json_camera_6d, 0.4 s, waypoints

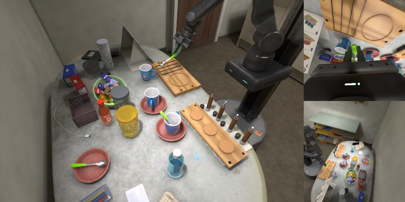R 147 -297 1058, -44 74 51, 69 64 -34, 16. Base. Camera 748, -5 -68 -73
{"arm": {"position": [0.147, -0.297, 1.058], "rotation": [0.578, -0.199, 0.791, 0.687, 0.642, -0.341], "gripper": 0.016}, "base": [0.000, 0.000, 0.000]}

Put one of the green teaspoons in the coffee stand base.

{"arm": {"position": [0.185, -0.274, 1.147], "rotation": [0.778, 0.072, 0.624, 0.432, 0.659, -0.616], "gripper": 0.011}, "base": [0.000, 0.000, -0.001]}
